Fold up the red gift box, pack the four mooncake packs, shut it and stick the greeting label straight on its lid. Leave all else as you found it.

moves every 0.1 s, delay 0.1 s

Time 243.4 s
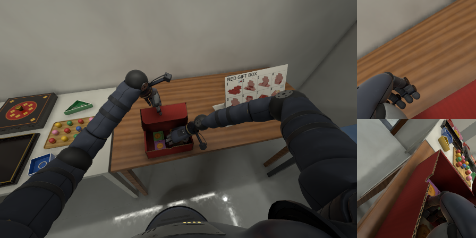C551 R498677345494598519402498480075t514501624i520591625m504592625r487593622l472594607e579578321 L476626364524596483515479403059t517491625i521418625m504416625r487419622l473417609e421606291 E491552

hold
hold
hold
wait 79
R501495498505500499500
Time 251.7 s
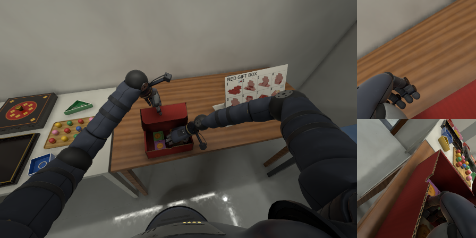C551 R498677345494598519402498480075t514501624i520591625m504592625r487593622l472594607e579578321 L476626364524596483515479403059t517490625i521418625m504416625r487419622l473417609e421606291 E491552

R500477494509500500500
R499462492509500501500t501500500
R505459489506501501500
R511461488502503500500e499449500
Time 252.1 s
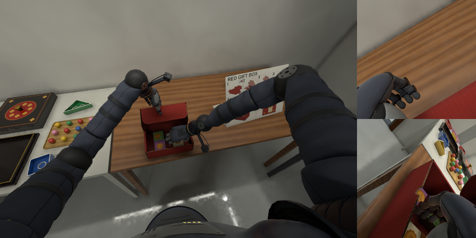C551 R499666341493595529402499479075t515502624i521592626m504592625r487593622l472594607e575561324 L476626364524595483515479403060t517492625i521418625m504416625r487419622l473417609e421605289 E491552

R516466489498504499500e518466493
R526477494496506499500e530482489
R534488498496508499500e537493486
R535494499497508499500e539499484 L501505496501500502500
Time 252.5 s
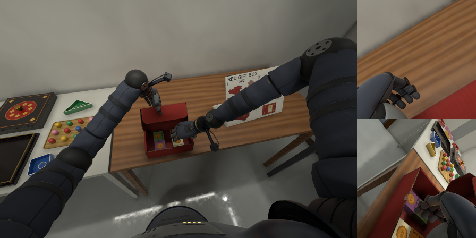C551 R508653338496596528401500487075t515502624i521592626m504592625r487593622l472594607e581545322 L476626364524596483515479403059t517490625i521418625m504416625r487419622l473417609e421606290 E491552

R532495499498507500500e536501483 L502507490500500504500
R529496500498506500500e531501483 L503508487500499504500e494500498
R523498502498505500500e523501486 L503508489500499504500e493498499
R518498504498504500500e517501489 L502508492499500504500e495498500
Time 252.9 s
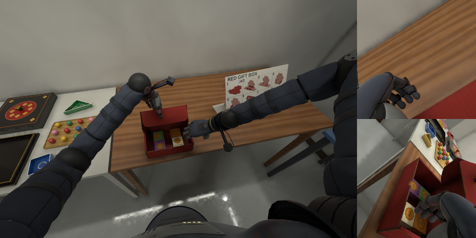C551 R522651337499597525400499498075t515502624i521592626m504592625r487593622l472594607e596545315 L477627360520596483517479404058t517490625i521418625m504416625r487419622l473417609e420606289 E491552

R517499506498503500500e514501490 L501508493499500504500e498499499
R517499507499503500500e514501490 L501508493499500503500
R517499508499504500500e514502490 L502508493500500503500
R515499509498503500500e518511487 L502507493500500503500t499493500i500504500m500504500r500504500l500504500
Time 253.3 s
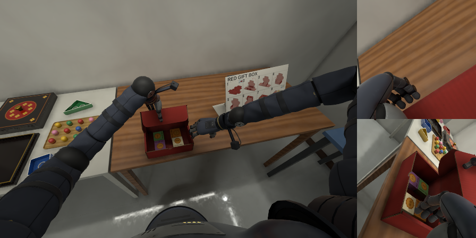C551 R529650339500597523400499503075t515502624i521592626m504592625r487593622l472594607e603545310 L478630356515597480518477404058t516490625i521418625m504416625r487419622l473417609e419605290 E491552

R513499510498502501500e519514486 L502507493500500503500
R513500509498502501500e520517484 L502507494500500503500
R514499510499503501500e518517484 L502507494500500503500
R520500515498504501500e519520481 L502511492499500504500e501504498
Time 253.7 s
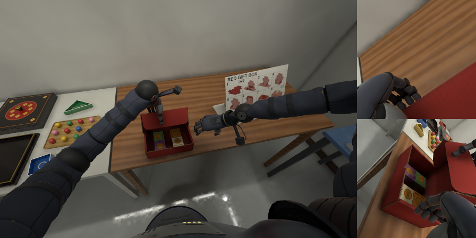C551 R535650343499598521400498507075t515502624i521592626m504592625r487593622l472594607e611551304 L478632353511597479519477404053t516488625i521421625m504419625r487423622l473421609e420606289 E491552

R528499520497506502500 L503514488499500505500e499503498
R524498516 L503512490500500504500t499494499e498501499
R511499508499502501500 L501508495
Lt500493499
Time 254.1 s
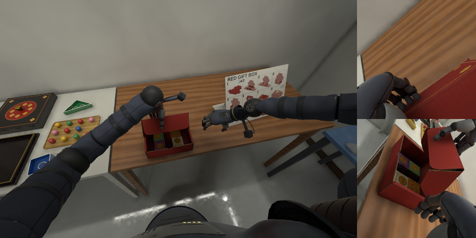C551 R544649349498598518401496513075t515502624i521592626m504592625r487593622l472594607e618558297 L479635350505598479520478405055t515490625i521420625m504419625r487423622l473421609e419606289 E491552

hold
L500504500499500500500
hold
R500500500
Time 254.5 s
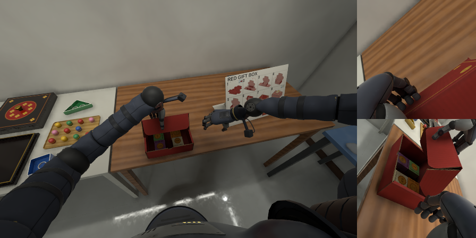C551 R545649350498598518401496514075t515502624i521592626m504592625r487593622l472594607e618558296 L479635350505598478520478405055t516490624i521420625m504419625r487423622l473421609e420606289 E491552

R499500499
hold
hold
L501506495504500501500
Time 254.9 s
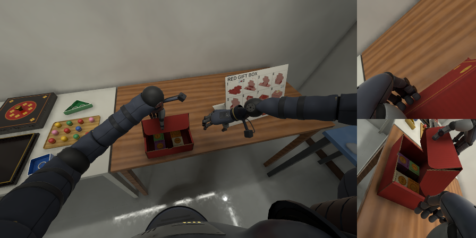C551 R545649349498598518401496514075t515502624i521592626m504592625r487593622l472594607e618558296 L479635350504598478520478405055t516490624i521420625m504419625r487423622l473421609e420605289 E491552

L502509491508500502500
L502511489510500502500
R500500500500500499500 L502512489511500501500
L502512490510500501500
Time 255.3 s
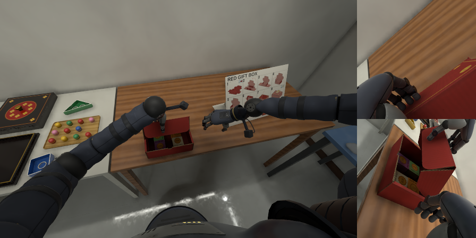C551 R545649349498598518401496514075t515502624i521592626m504592625r487593622l472594607e618558297 L480637347502600490520490403055t516490624i521420625m504419625r487423622l473421609e418608286 E491552

L502511491509500502500
L501509494506500501500
hold
hold
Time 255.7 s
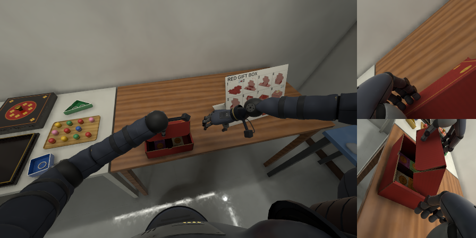C551 R545649349499598518401497514075t515502624i521592626m504592625r487593622l472594607e618557297 L480640344499600502520502402055t516490624i521420625m504419625r487423622l473421609e416612282 E491552

L500503501
L500504500500500500500
L501508497505500501500
L501512493510500502500
L502515491512500502500t501492500
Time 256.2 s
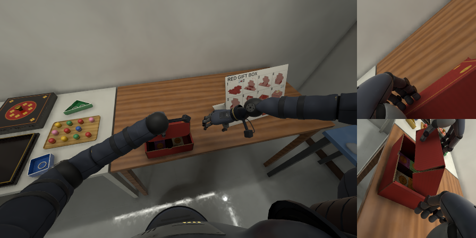C551 R545649349499598518401497514075t515502624i521592626m504592625r487593622l472594607e618557297 L480641344498600505520505402056t516490624i521420625m504419625r487423622l473421609e415612281 E491552

L502516492513500502500
L501516492513500502500
L501516493513500502500e496507487
L502515493512500502500e497506489
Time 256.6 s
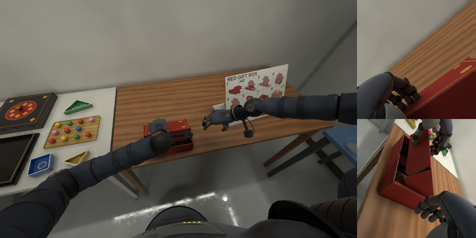C551 R545649349499598518401497514075t515502624i521592626m504592625r487593622l472594607e618557297 L481646340494597524520524405056t516490624i521420625m504419625r487423622l473421609e414617275 E491552

L502515494511500502500
L501515495511500501500
L501514496509500501500t501495500
L501508496499500499500t500498500i500501500
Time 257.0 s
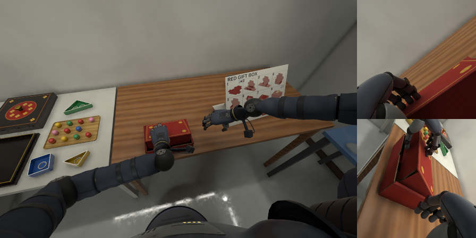C551 R545649349499598518401497514075t515502624i521592626m504592625r487593622l472594607e618558297 L481652338491591540519541411055t516490625i521420625m504418625r487422622l473421609e413619271 E491552

L501502496489500497500t500501500i500499500m500499500r500499500l500499500
L501499497486501496500t500502500i500498500m500498500r500498500l500498500
L502499497487501497500m500500499
L501499498488500497500t500501500i500499500m500499500r500498500l500497500
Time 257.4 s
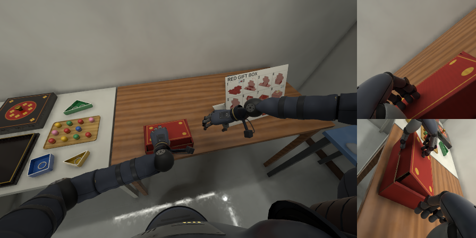C551 R545649349499598518401497514075t515502624i521592626m504592625r487593622l472594607e618558296 L482654336493595532519532407061t516492625i521417625m504416626r487421622l473420609e413620270 E491552

L501499498488500497500t500505500i500495500m500496500r500493500l500494500e501496508
L501501497486500497500t499504500i500494500m500496500r500490500l500493500
L501503497485500497500i500493500m500496500r500491500l500494500
L501506497488500497500t499501500i500496500m500497500r500494500l500496499
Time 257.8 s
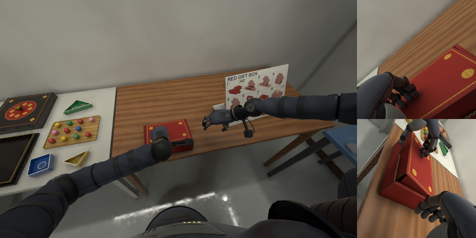C551 R545649349499598518401497514075t515502624i521592626m504592625r487593622l472594607e618557296 L482653335497599516520517403067t516495625i521414625m504412625r487417622l473415609e414618273 E491552

L501508498492500498500i500499500m500499500l500496499
L501511498496500499500
L500512498m501502500
L500509499m501503501
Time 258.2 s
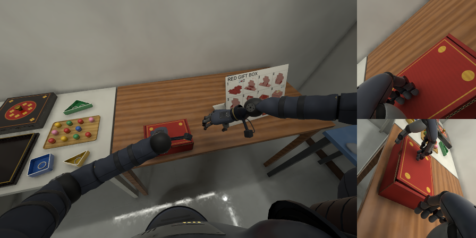C551 R545649349499598518401497514075t515502624i521592626m504592625r487593622l472594607e618557296 L483656333500600501520501402074t515497625i521409625m504406625r487409622l473408608e415618273 E491552

L500504499499500500500
L500504499m500504501
hold
Lm500505501
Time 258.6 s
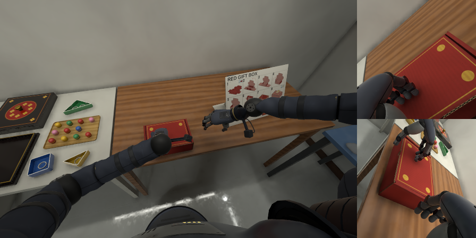C551 R545649349499598518401497514075t515502624i521592626m504592625r487593622l472594607e618557297 L483658333500600501520501402073t515497625i521410625m504407625r487409622l473408608e415619273 E491552

hold
Lm501505501
L500504499m501506501e505508491
Le513517481
Lm501506501e518521476
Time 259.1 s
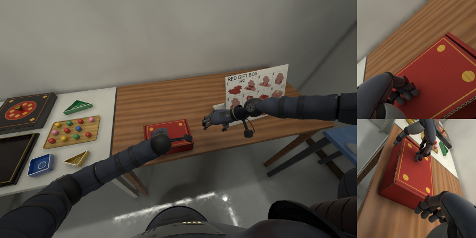C551 R545649349499598518401497514075t515502624i521592626m504592625r487593622l472594607e618557296 L483658333500600501520502402073t515497625i521410625m504408625r487409622l473408608e416620271 E491552

Le520520475
Lm501506501e522519475
L494496499500501500500t500493500i500508500m500510500r500508500l500508501e512513479
L484480499504502499500t500489500i500512500m500512500r500512500l500512501
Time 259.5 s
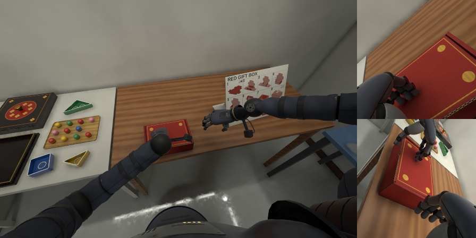C551 R545649349499598518401497514075t515502624i521592626m504592625r487593622l472594607e618557297 L483658334500600501520501402073t515497625i521410625m504408625r487409622l473408608e424628262 E491552

L472466502508504499500t500489500i500512500m499512500r500512500l500513500
L464465501510505499500t500490500i500512500m500512500r500512500l499511500
L458474502512506499500t500491500i500511500m500511500r500510500l500505500
L453487502514507499500t500491500i500505500m500506500r500505500l500505500
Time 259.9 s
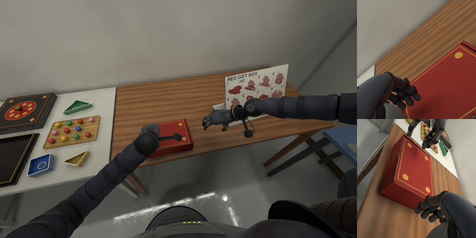C551 R545649349499598518401497514075t515502624i521592626m504592625r487593622l472594607e618557296 L474648334501600509516509402050t515486625i521422625m504422626r487421622l473421609e415628256 E491552

L450494502515507499500t500500499m500501500r500504500l500503500e444479463
L449498502516507499500t500493498i500505499m500503499e445473460
L448498502516508499500t500499500i500502500m500501500
L448499502516508499500t500491499i500505499m500503499
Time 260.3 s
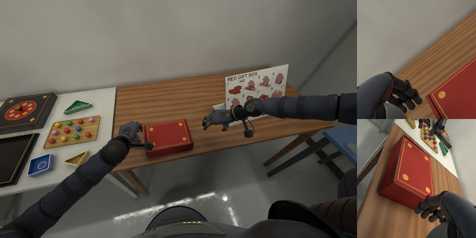C551 R545649349499598518401497514075t515502624i521592626m504592625r487593622l472594607e618557296 L452642336505595532505532405034t515479624i521429625m504430625r487430622l473428609e392619242 E491552

L449498503516507499500t501486497i500507498m500504499
L449499503516507499500t500500501i500499500m500499500
L449499503516508499500
L450499503516508499500t499508502
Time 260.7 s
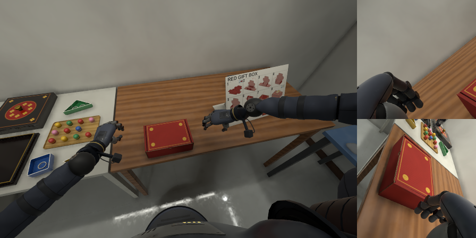C551 R545649349499598518401497514075t515502624i521592626m504592625r487593622l472594607e618557296 L432641338509586550496551414018t516468622i521436624m504434625r487430622l472428609e378606225 E491552

L450499503516508499500
L449500503515508499500
L448500503515507499500
L448500503516507499500
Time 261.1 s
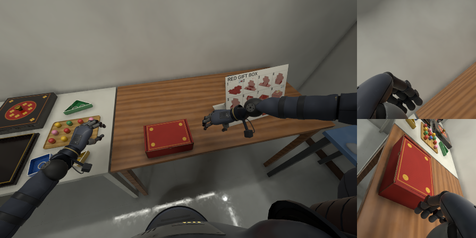C551 R545649349499598518401497514075t515502624i521592626m504592625r487593622l472594607e618557296 L407640340519570569486571431029t515475624i521431625m504430625r487430622l472428609e382609214 E491552

L461500502513506499500
L482500502
L497499501
hold
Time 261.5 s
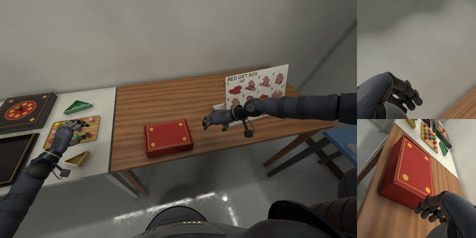C551 R545649349499598518401497514075t515502624i521592626m504592625r487593622l472594607e619557296 L391640341526557578483582445029t515475624i521431625m504430625r487430622l472428609e387615216 E491552

hold
hold
hold
L500499499
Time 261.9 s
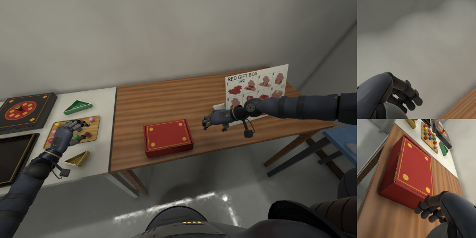C551 R545649349499598518401497514075t515502624i521592626m504592625r487593622l472594607e618557296 L391639341525557578483582445029t515475624i521431625m504430625r487430622l472428609e387615216 E491552

L501498498
L500499498
L500500499
hold
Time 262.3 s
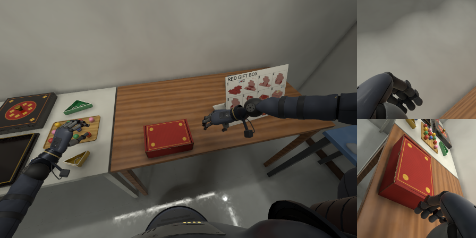C551 R545649349499598518401497514075t515502624i521592626m504592625r487593622l472594607e618557296 L392639340525557578482582445029t515475624i521431625m504430625r487430622l472428609e387614215 E491552

hold
B501500498
B505500491
B510500482
B515500472
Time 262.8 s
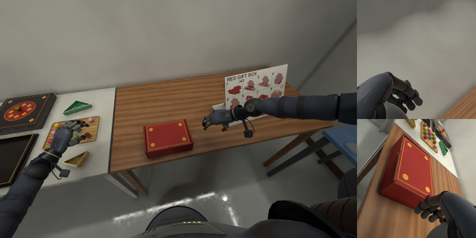C551 R545649349499598518401497514075t515502624i521592626m504592625r487593622l472594607e618557297 L392639341525557578483582445029t515475624i521431625m504430625r487430622l472428609e387614216 E491552

L501501503 B521499463
R501501501 B526499454
B530499448
R501501500 L501500501 B533498441
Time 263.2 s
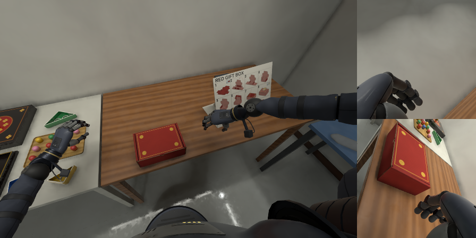C551 R545649349499598518401497514075t515502624i521592626m504592625r487593622l472594607e619557297 L392639341525557578483582445029t515475624i521431625m504430625r487430622l472428609e387614216 E491552

B537498433
B540497429
L501500501 B543497425
B545497422
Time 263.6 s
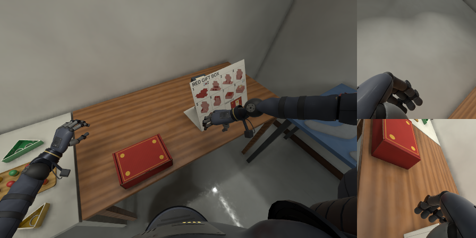C551 R545649349499598518401497514075t515502624i521592626m504592625r487593622l472594607e619558297 L392639341526557578483582445029t515475624i521431625m504430625r487430622l472428609e387614216 E491552

R501500500 B546497421
L501500500 B546496418
B546496418
B545496421
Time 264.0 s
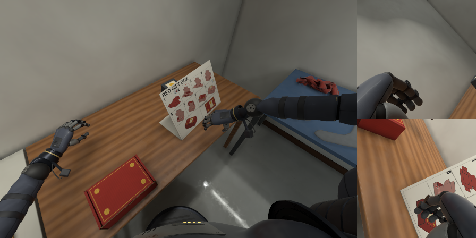C551 R545649349499598518401497514075t515502624i521592626m504592625r487593622l472594607e619557296 L392639341526557578483582445029t515475624i521431625m504430625r487430622l472428609e387614215 E491552

B544497424
B542497427
B540497430
B537497435
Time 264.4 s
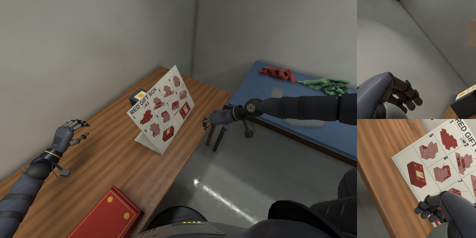C551 R545649349499598518401497514075t515502624i521592626m504592625r487593622l472594607e619557296 L392639341525558578483582445029t515475624i521431625m504430625r487430622l472428609e387614215 E491552

B533498443
L500499499 B529498451
R499499499 L499499498 B525498458
B520499466
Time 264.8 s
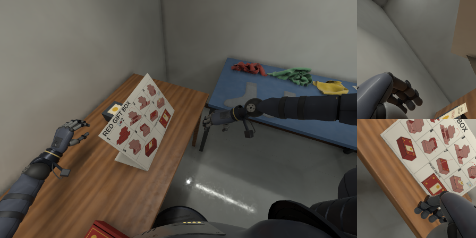C552 R545649349499598517401497514075t515502624i521592626m504592625r487593622l472594607e618557295 L392639341525558578482582445029t515475624i521431625m504430625r487430622l472428609e386614215 E491552

B514499476
L499499498 B509499484
R499499499 L499499497 B504499492
hold
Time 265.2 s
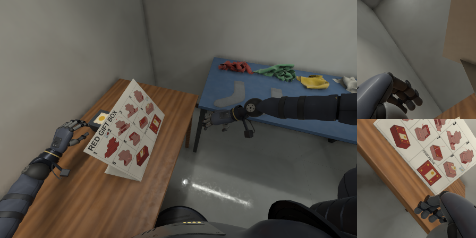C552 R545649349499598517401497514075t515502624i521592626m504592625r487593622l472594607e618557296 L392639340525558578482582445029t515475624i521431625m504430625r487430622l472428609e387614215 E491552

hold
hold
hold
L506515506503500499500t500499500i500499500r500501500l500501500 B500500500
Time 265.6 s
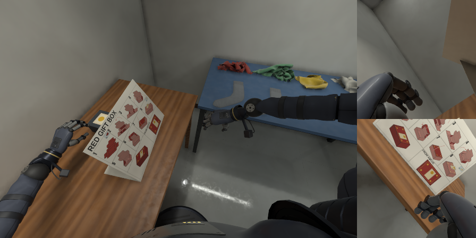C551 R545649349499598518401497514075t515502624i521592626m504592625r487593622l472594607e618558297 L392639340525557578483582445029t515475624i521431625m504430625r487430622l472428609e387614216 E491552

L512530511507500498500i500501500m500501500
L515535515508500498500
L514534517508500498500
L513531520506500498500
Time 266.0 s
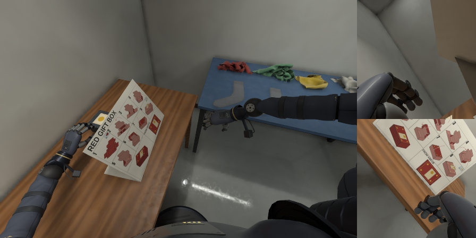C551 R545649349499598518401497514075t515502624i521592626m504592625r487593622l472594607e618557297 L396648344527550582484586452028t515474624i521432625m504431625r487431622l473429609e396623222 E491552

L513527523504500498500
L510518523
L507510519t500498500i500502500m500502500r500502500l500502500
L504504515t500496499i500501500m500501500
